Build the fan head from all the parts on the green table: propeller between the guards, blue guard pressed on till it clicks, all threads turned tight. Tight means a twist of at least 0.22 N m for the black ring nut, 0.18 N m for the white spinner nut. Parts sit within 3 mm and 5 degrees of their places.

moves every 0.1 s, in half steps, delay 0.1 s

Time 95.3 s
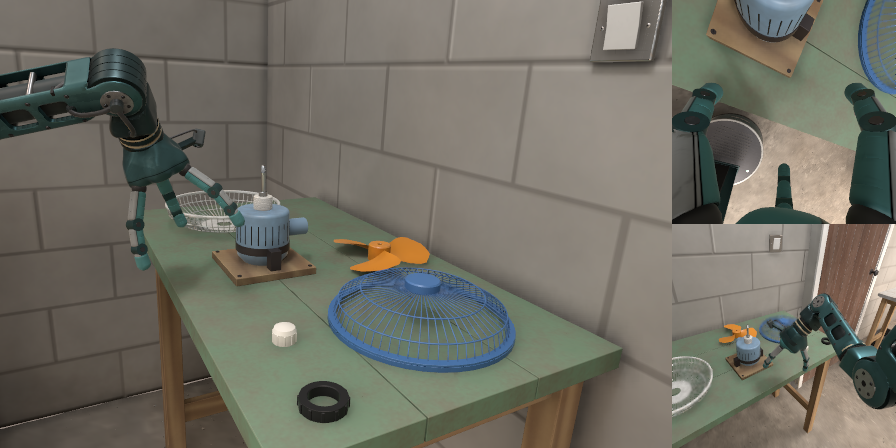C516 R443557428535593511540496409148t500416653i573542653m427542653e364510400

hold
R499496502t500506500i495497500m505497500
R499492504500502500500t500512500i490494500m510494500
R496484518501506503500t500511500i490494500m510494500
R493476536505512504500t500509500i491495500m509495500
R489470560508514507500t500506500i491495500m509495500
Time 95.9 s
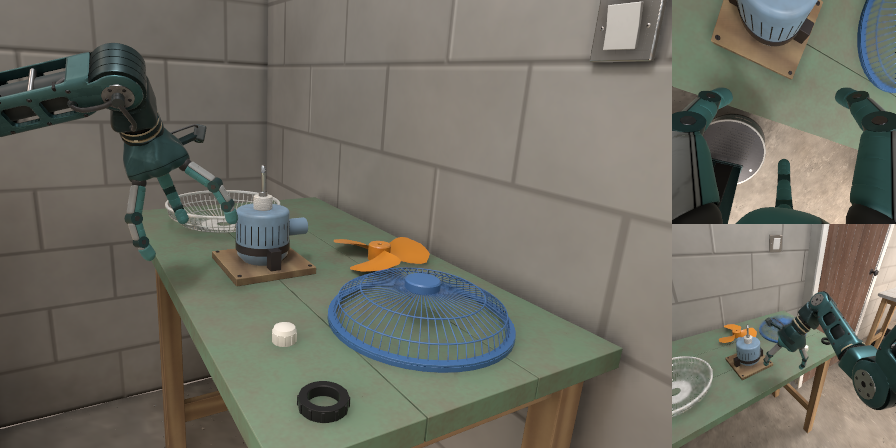C516 R442554432534593511536498407126t500428653i562536653m438536653e364510401

R484472581509516510500t500505500i491495500m509495500
R483476596511518510500t500505500i491495500m509495500
R481482601515520512500t500507500i491495500m509495500
R481490601517520512500t500508500i491495500m510495500
R479496601519520513500t500508500i490494500m510494500
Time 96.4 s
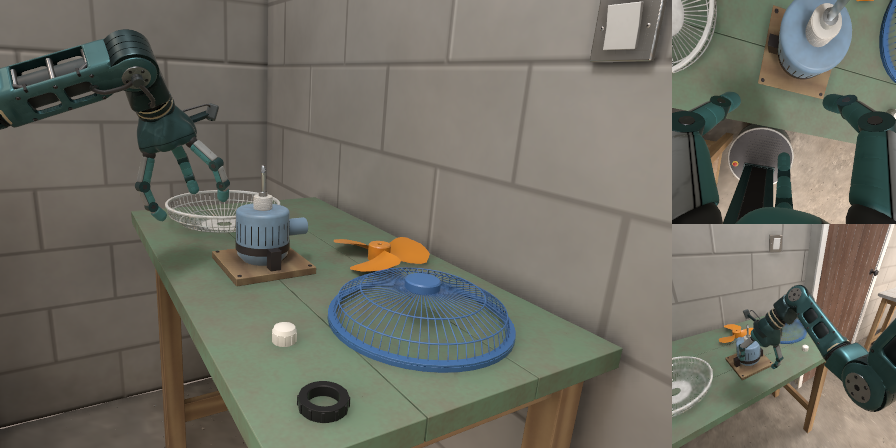C516 R438549454527595515521509403102t500437653i550529653m450529653e365509405

R480500597519518518500t500508500i490494500m510494500
R481504593520518522500t500508500i490494500m510494500
R484512586517518523500t500508500i490494500m510494500
R486520580517518523500t500508500i489494500m511494500
R488526568513518522500t500511500i495497500m505497500
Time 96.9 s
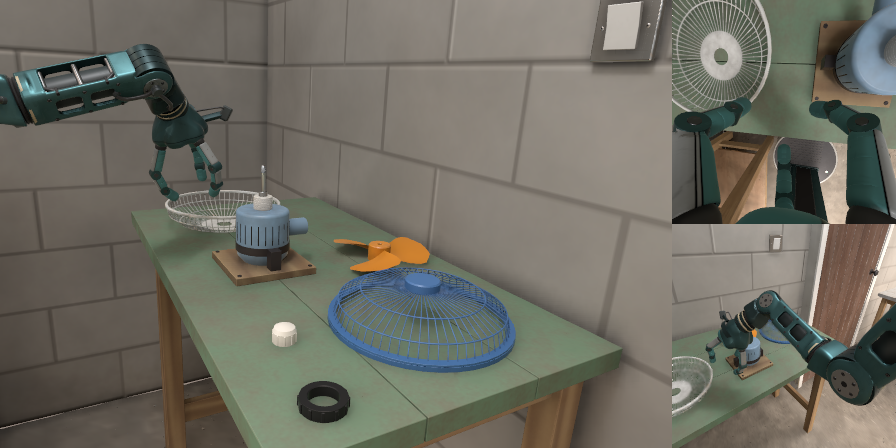C516 R433550479514596526501526404072t500449653i535520653m465520653e368508412

R489530554510518519500t500512500i495497500m505497500
R492528533506514513500t500513500i497498500m503498500
R496522516504508508500t500506498i491495497m509495497
R500512506501504503500t500521493i472484487m528484487
Rt500502499i498499499m502499499
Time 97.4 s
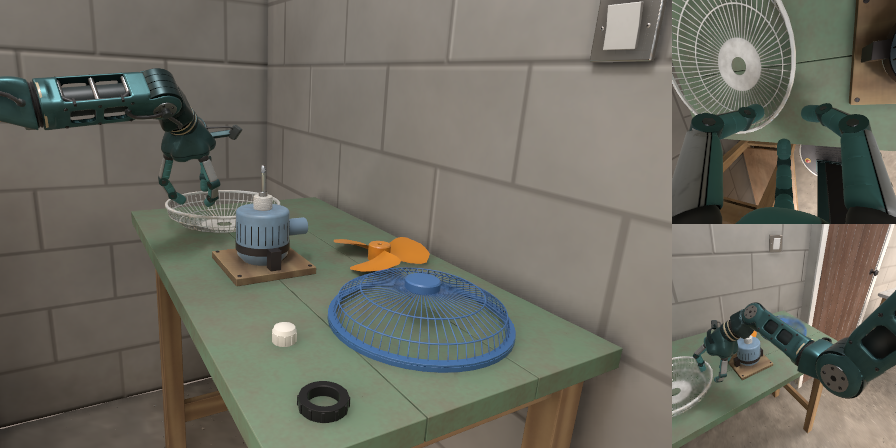C516 R431557489505595531486531406046t500465652i526515652m475515652e371506417

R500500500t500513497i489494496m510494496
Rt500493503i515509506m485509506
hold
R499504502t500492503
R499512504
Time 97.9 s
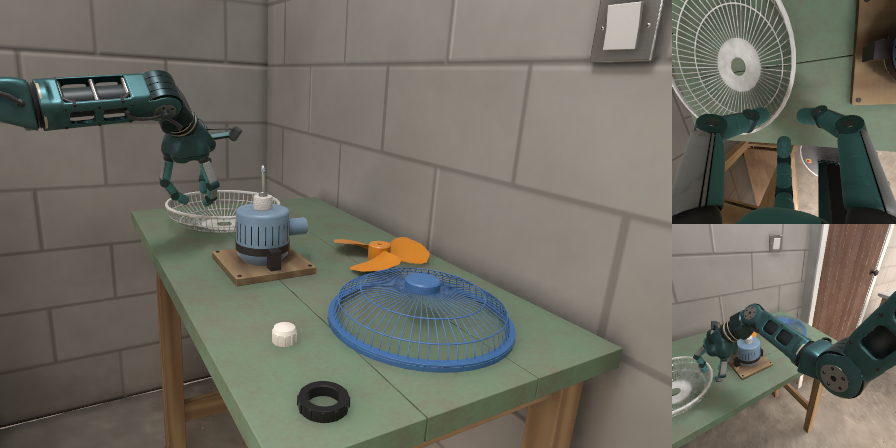C516 R431557489505595531485532406045t500469652i526515652m474515652e371506417

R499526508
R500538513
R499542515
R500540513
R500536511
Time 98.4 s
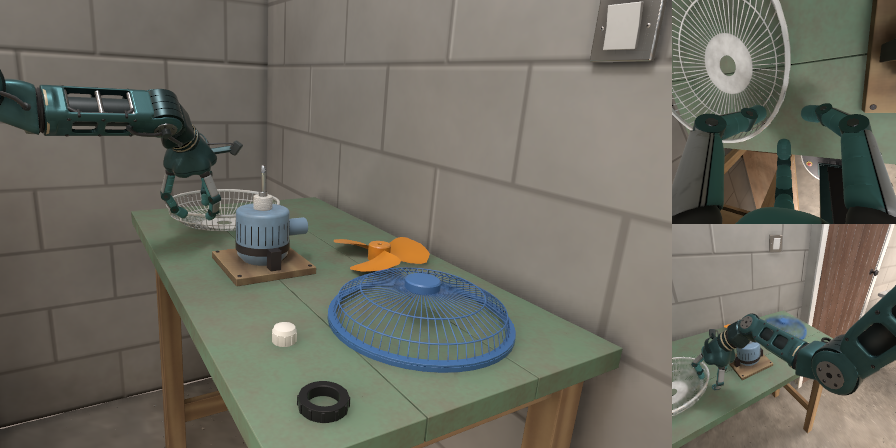C516 R430567492505595531485531406048t500467653i528516652m472516652e373504419

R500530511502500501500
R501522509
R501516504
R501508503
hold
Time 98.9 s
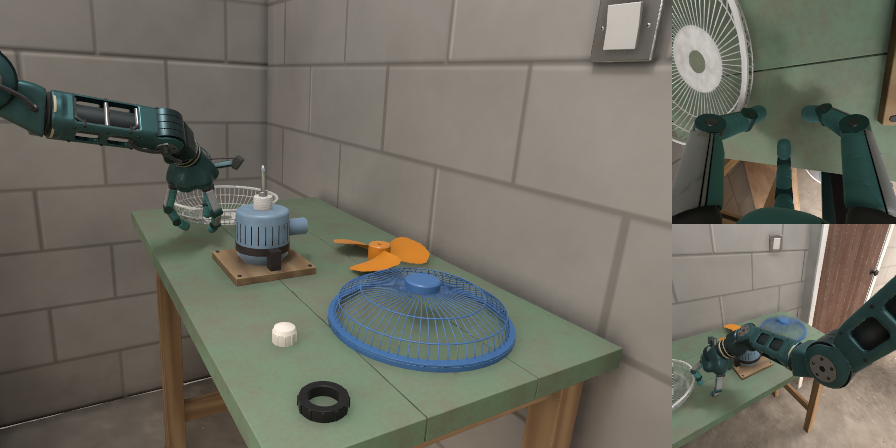C516 R431572494505595532485532406048t500467653i528516652m472516652e375503422

hold
hold
R500494500
R500488500
R500476500
R501468498
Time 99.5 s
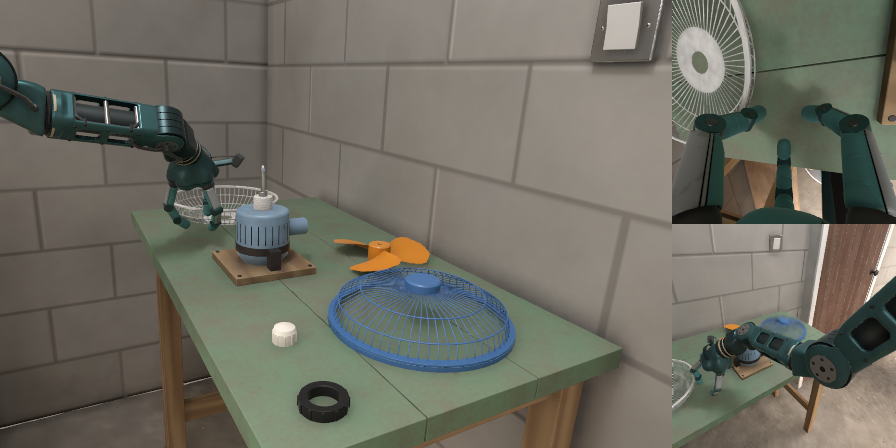C516 R431570494505595532485532406048t500467653i528516652m472516652e375503421

R500462500
R498462499
R498462499
R500464500
R502472501
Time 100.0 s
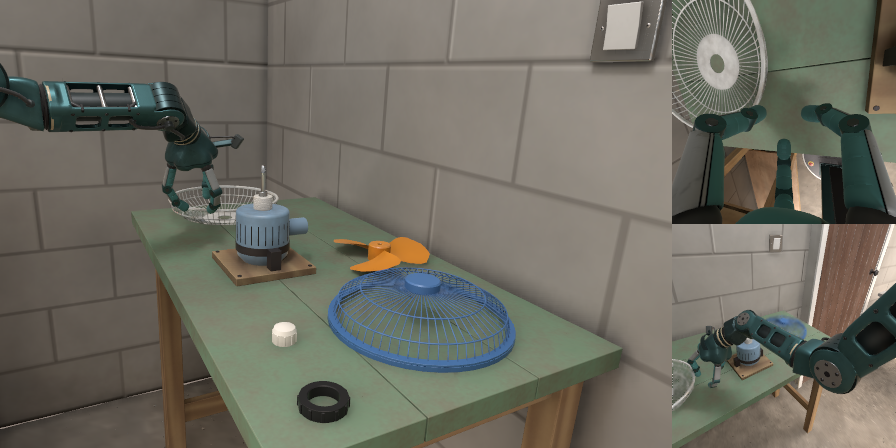C516 R431559494505595532485532406048t500467653i528516652m472516652e373504420

R500482500
R500492500
hold
hold
R499498504499500496500
R497498508497502490500
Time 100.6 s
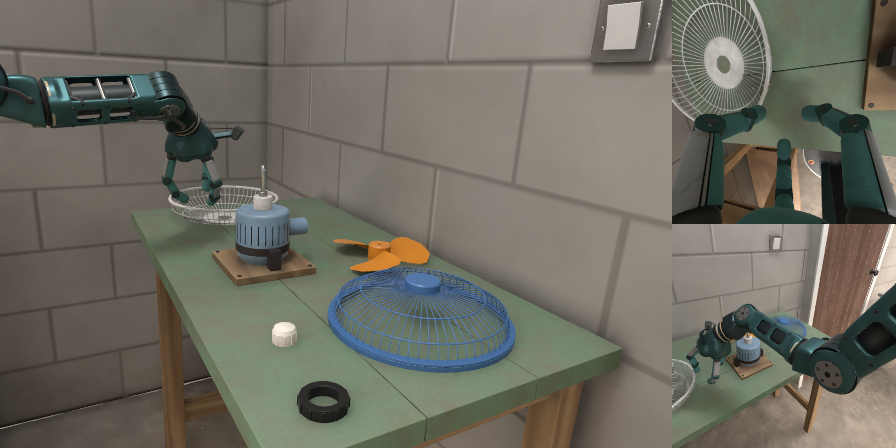C516 R431557494505595532485532406048t500467653i528516652m472516652e373504420

R493500514495504485500
R489502519494504481500
R489500526497502484500
R491500526500500494500
R491498524503498510500
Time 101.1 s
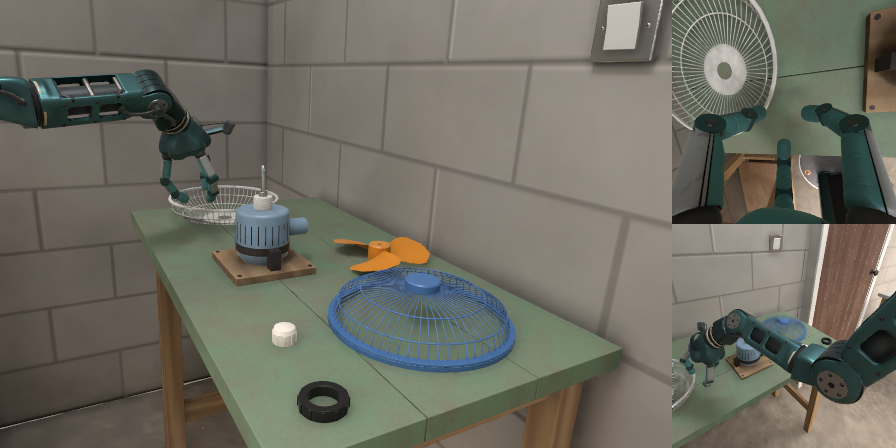C516 R429557498517594528487530406048t500467653i528516652m472516652e368506421

R494500521504498518500
R498498516504498518500
R498500512504498512500
R496500505502498507500
hold
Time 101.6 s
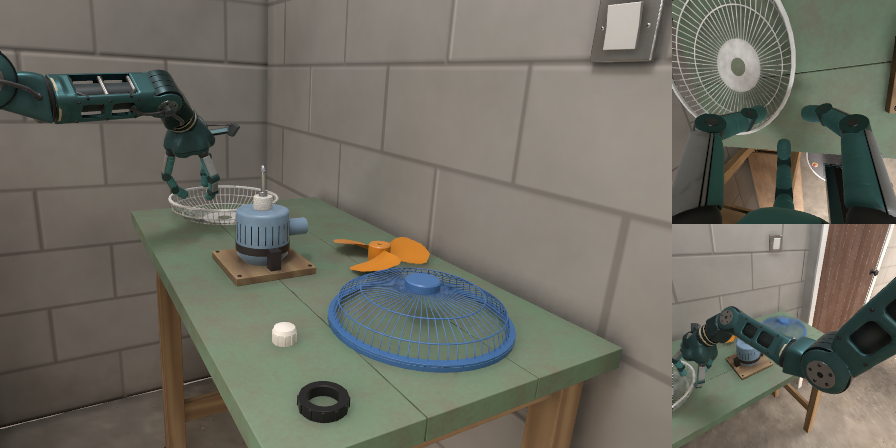C516 R427557504506595531485532406048t500467653i528516652m472516652e373503425

hold
hold
R501508503
R502518505
R503530510
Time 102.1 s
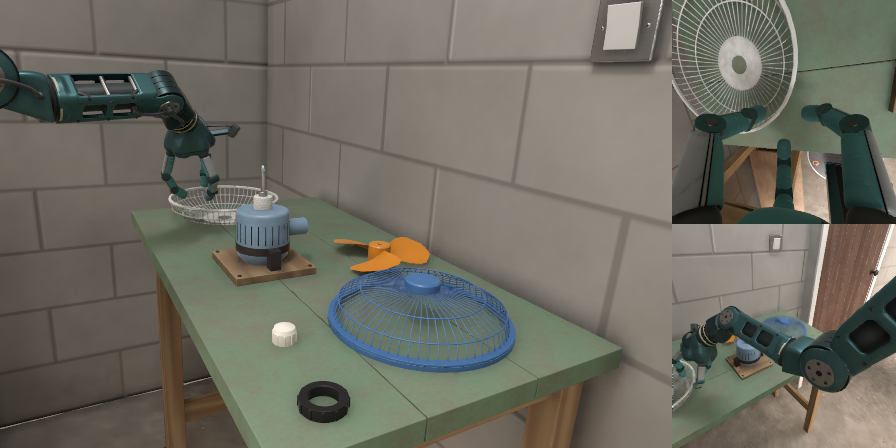C516 R427557504505595531485532406048t500467653i528516652m472516652e373503425

R502540511
R502544513
R502540513
R502532511
R503526510
